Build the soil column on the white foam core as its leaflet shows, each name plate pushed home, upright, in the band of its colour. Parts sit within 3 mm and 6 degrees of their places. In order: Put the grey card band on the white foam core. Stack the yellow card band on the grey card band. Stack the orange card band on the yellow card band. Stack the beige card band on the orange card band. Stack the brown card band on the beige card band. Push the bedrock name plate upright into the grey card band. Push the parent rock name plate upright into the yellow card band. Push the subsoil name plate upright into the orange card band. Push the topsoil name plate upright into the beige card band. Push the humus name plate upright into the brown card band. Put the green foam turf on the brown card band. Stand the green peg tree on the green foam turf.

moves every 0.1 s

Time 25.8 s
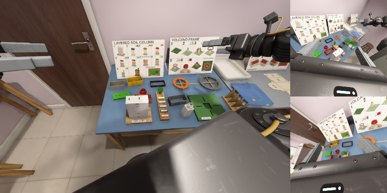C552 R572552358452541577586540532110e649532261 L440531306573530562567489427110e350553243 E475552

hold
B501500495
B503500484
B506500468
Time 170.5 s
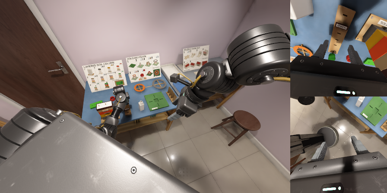C550 R528592305470594513539500592074e608522278 L452683382498598522406506465060e443641296 E528550

L509510488498504505500e492503492
L506508491498503503500e494502495
L503505495499502502500e498501497
Le500500498
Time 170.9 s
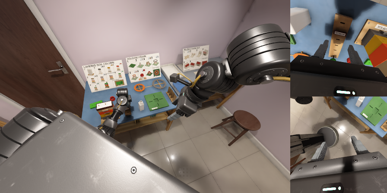C550 R528592305470594513539500592074e608522279 L455686379494598520405500469060e440641294 E528550

L500500499
hold
hold
hold
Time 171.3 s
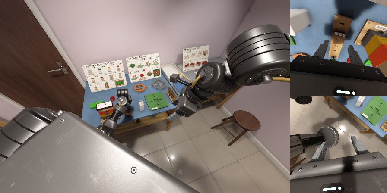C550 R528592305470594513539500592074e608522279 L455687378493598520405500470060e440642294 E528550

L500510500
L500521501
L500529500
L500531500
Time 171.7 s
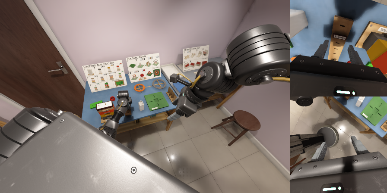C550 R528592305470594513539500592074e608522279 L455694379494598520405500470060e444642293 E528550

L500528499
L501520500
L500511500
hold
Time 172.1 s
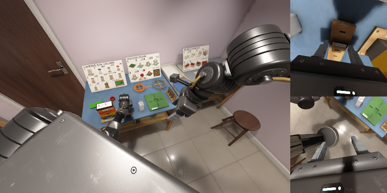C550 R528592305470594513539500592074e608522279 L455703379493598519405500470060e447642292 E528550

hold
hold
L500500500500500500497
L500500500500500500496
hold
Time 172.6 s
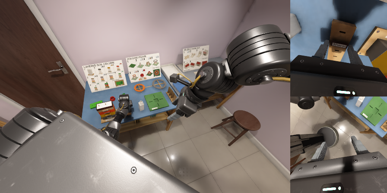C550 R528592305470594513539500592074e608522279 L455703379494598520405500470056e447642292 E528550

L500500500500500500497
hold
L500500499500500500497
hold
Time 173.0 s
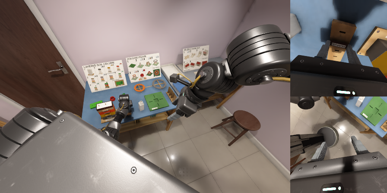C550 R528592305470594513539500592074e608522279 L455703379494598520405500470050e447642292 E528550

L500500500500500500497
hold
L500500500
L500500500500500500496
L500500500500500500509
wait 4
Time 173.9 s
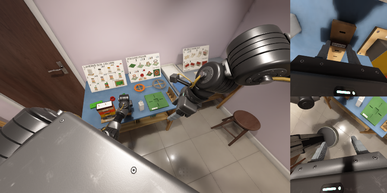C550 R528592305470594513539500592074e608522279 L455703379494598520405500470049e447642292 E528550

hold
L500494500
L500487500
L500481500
L500478498501501500500
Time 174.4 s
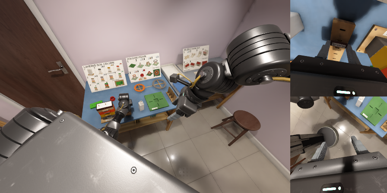C550 R528592305470594513539500592074e608522279 L455700379494598520405500470049e445642292 E528550

L502481493505504501500
L504486487509508502500
L506488482513510503500
L506488480515511503500
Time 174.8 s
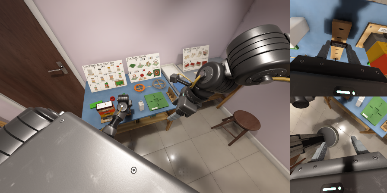C550 R528592305470594513539500592074e608522279 L456692375493596529403500477049e439644283 E528550

L507488480516511502500e477505462
L507487481516510502500e477502464
L507487482517509501500e475499465
L506487482518509501500e474497466
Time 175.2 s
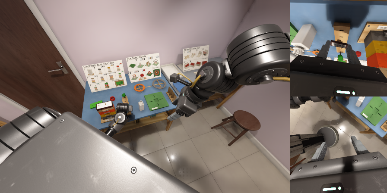C550 R528592305470594513539500592074e608522279 L459686366497585553400500493049e428645269 E528550

L505487483519508501500
L503487483519506500500
L500488485519504500500
L498488486520503500500
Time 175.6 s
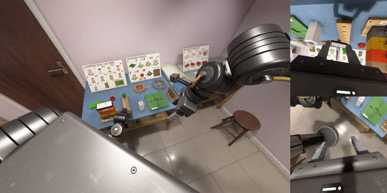C550 R528592305470594513539500592074e608522279 L460681359502568573400500502049e420643255 E528550

R500500500 L496488486520502499500
L493488487520500499500
L489488489520499499500
L485488490520497500500
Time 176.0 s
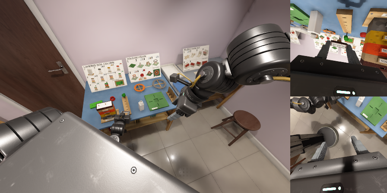C550 R528592305470594513539500592074e608522279 L458676355503548587400500504049e416640243 E528550

L480489491519496500500
L478489492519494500500
L473489493519493501500
L470489494518492501500
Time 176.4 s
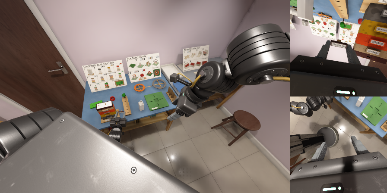C550 R528592305470594513539500592074e608522279 L448671351496520598400500496049e415638236 E528550

L466490494517491502500
L463490495517489502500
L459489496517489502500
L458490497515489503500
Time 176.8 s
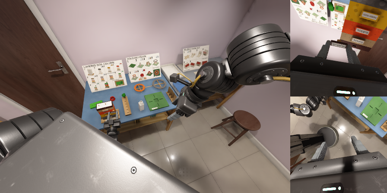C550 R528592305470594513539500592074e608522279 L433667349482495598402500482049e418638234 E528550

L462492497513490503500
L469493497510491502500
L482496498505494501500
hold
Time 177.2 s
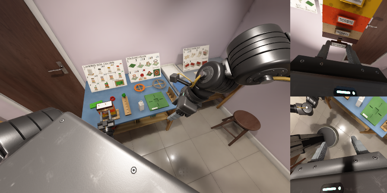C550 R528592305470594513539500592074e608522279 L421664347472482594404500471049e421639235 E528550

hold
L500500500500500500500
hold
L499500502
L499500504
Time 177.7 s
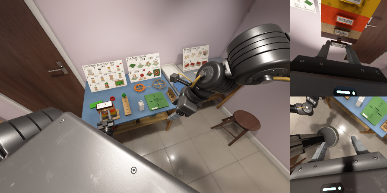C550 R528592305470594513539500592074e608522279 L420664348471481594405500470049e421639235 E528550

L498500507
L497500509
L496500512
L495500516
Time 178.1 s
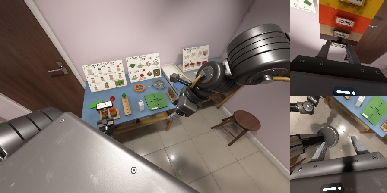C550 R528592305470594513539500592074e608522279 L419664351471481594405500470049e421640238 E528550

L496500515
L497500508
hold
hold
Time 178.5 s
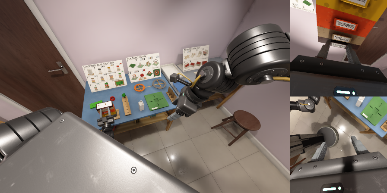C550 R528592305470594513539500592074e608522279 L418664355471481594404500470049e420641241 E528550

L499500500500500500511
hold
hold
hold
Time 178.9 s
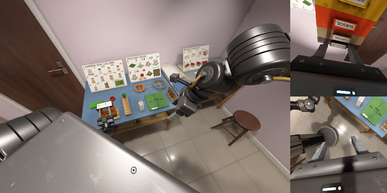C550 R528592305470594513539500592074e608522279 L418664355471481594404500470060e420641241 E528550

L501500500
hold
hold
hold
L503500490
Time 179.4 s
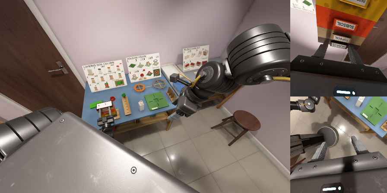C550 R528592305470594513539500592074e608522279 L418664355471481594404500470060e420641241 E528550

L505501480500500500514
L501506477495504503500
L493511482491507505500
L487515486487510506500e457480488
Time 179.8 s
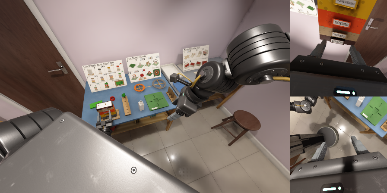C550 R528592305469594513539500592074e607522279 L417666348476486596403495475074e415637235 E528550

L484518488485511506500
L483518490484511506500
L483518492484511505500
L484517494483511504500
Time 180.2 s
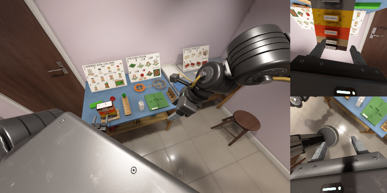C550 R528592305470594513539500592074e608522279 L412673343489504599402485490074e397628232 E528550

L483516496483511503500
L483516498483510503500
L482516500482510502500
L482515501482510502500
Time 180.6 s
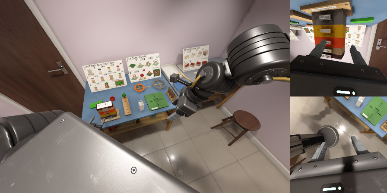C550 R528592305470594513539500592074e608522279 L404681342505530595403480512074e380616236 E528550

L482514502482510502500
L483513503482510502500
L483511504482510502500
L483510505482510502500
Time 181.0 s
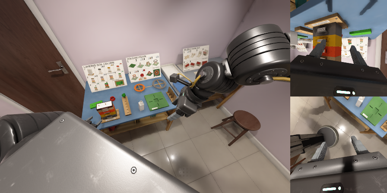C550 R528592305470594513539500592074e608522279 L397686343517553583406483530074e365603248 E528550

L483509507482509503500
L484509507482509503500
L485507508482509503500
L485506509482509504500e489469552
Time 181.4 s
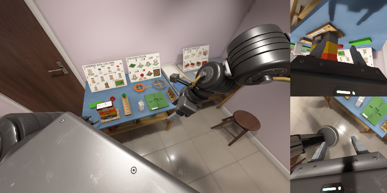C550 R528592305470594513539500592074e608522279 L390690346524573564412489546074e357590265 E528550

L487504510482510504500
L487502510483510504500
L487501510483510505500
L488499511483510506500
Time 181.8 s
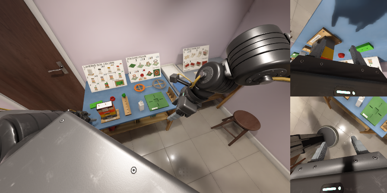C550 R528592305470594513539500592074e608522279 L385691350527587541420497560074e356579286 E528550

L489497512484510507500
L490495513484511508500
L491492514485511509500
L493489515486511510500
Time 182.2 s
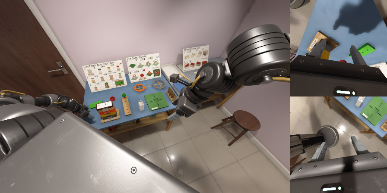C550 R528592305470594513539500592074e608522279 L380690356521596516430503571074e361576302 E528550

L495488514487512511500
L497486515488513511500
L500485514489513512500
L503483515491514512500
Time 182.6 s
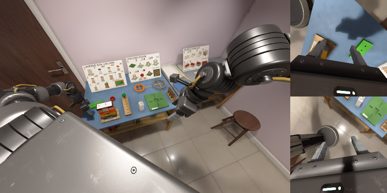C550 R528592305470594513539500592074e608522279 L378684362507600497442506581074e368581313 E528550

L505480515492515513500
L507478515494515514500
L509477516495515514500e519496524
L509477515497514513500e516492523
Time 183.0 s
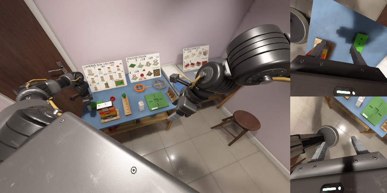C550 R528592305470594513539500592074e608522279 L380675368487599489458505591074e376582323 E528550

L510478514498514513500e515487522
L510480512499512511500e513483520
L509481511500511510500e511480518
L505487506500507506500e507485512
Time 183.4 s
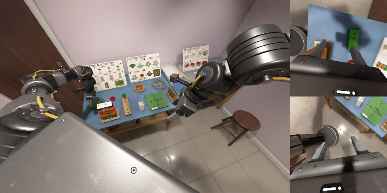C550 R528592305470594513539500592074e608522279 L383666373469595492474500597074e381575331 E528550

L502495502500503503500
hold
hold
hold
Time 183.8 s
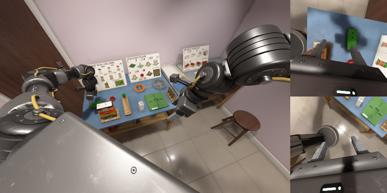C550 R528592305470594513539500592074e608522279 L384665374467594492477500597074e382574332 E528550

B502500500
B510500505
B522500513
B535501520
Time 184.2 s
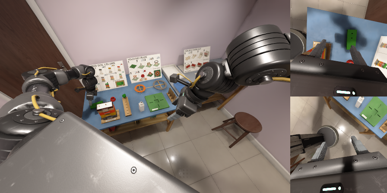C550 R528592305470594513539500592074e609522283 L384665374467594493477499597074e382574334 E528550

B547501526
R501502506 L500502504 B556501530
B560502533
B559502535
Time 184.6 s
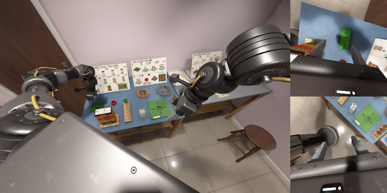C550 R528593305469594513539500592074e607522278 L383665373467594492477500597074e381574331 E528550

B556502531
B550501527
B540501523
B527501516
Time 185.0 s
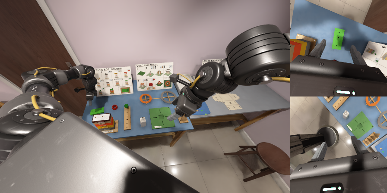C550 R528593305469594512539501592074e608522278 L383665373467594492477500597074e381574331 E528550

L501499498 B514500508
L500498496
hold
hold
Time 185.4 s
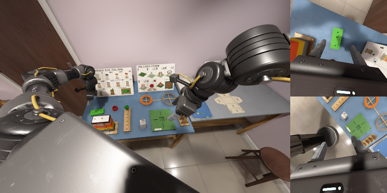C550 R528592305470594513539500592074e608522279 L384665374467594492477500597074e382574332 E528550

hold
hold
hold
hold
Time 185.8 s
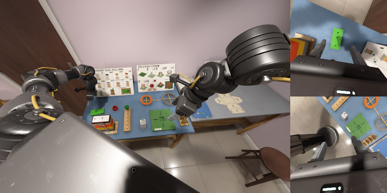C550 R528592305470594513539500592074e608522279 L384665373467594492477500597074e382574332 E528550

hold
hold
hold
L500513501e504502503
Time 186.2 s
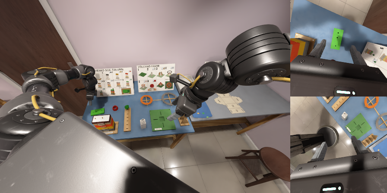C550 R528592305470594513539500592074e608522279 L384665374467594492477500597074e382574333 E528550

L500526501e507508503
L500539500e512517505
L500546499
L500550499
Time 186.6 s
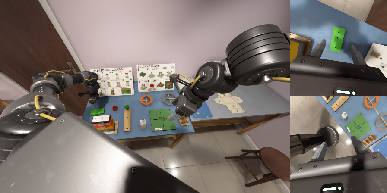C550 R528592305470594513539500592074e608522279 L384679373467594492477500597074e387580334 E528550

L500551500
L499552500
L497548499
L495540498
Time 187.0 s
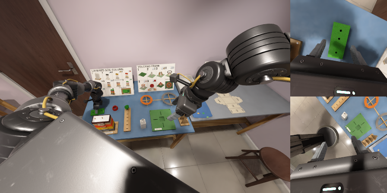C550 R528592305470594513539500592074e608522279 L383698373467594492477500597074e398594335 E528550

L495529499
L498515500
L499505499
hold
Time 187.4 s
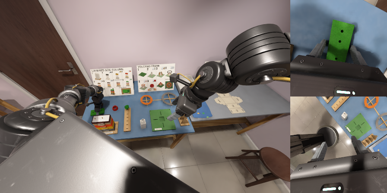C550 R528592305470594513539500592074e608522279 L382708373467594492477500597074e404600335 E528550

hold
hold
L500500500500499500497
hold
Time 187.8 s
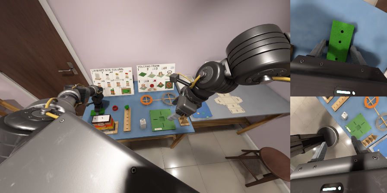C550 R528592305470594513539500592074e608522279 L382708373467594492476500597071e404600335 E528550

L501499500500500500497
hold
L500500500500500500497
hold
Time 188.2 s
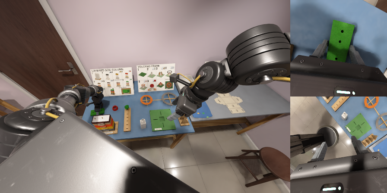C550 R528592305470594513539500592074e608522279 L382708373467594492476500597065e404600335 E528550

L500500500500500500497
hold
L500499500500500500497
hold
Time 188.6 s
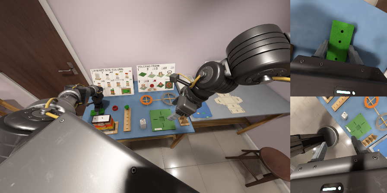C550 R528592305470594513539500592074e608522279 L382708373467594492476500597059e404600335 E528550

L500500500500500500497
hold
hold
L500500500500500500497
L501495500500502500500
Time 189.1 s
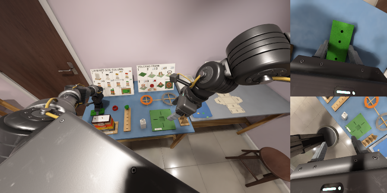C550 R528592305470594513539500592074e608522279 L382708373467594492476500597058e404600335 E528550

L501485500500505500500
L499478501500511500500
L499478501500516500500
L500480500500519500500
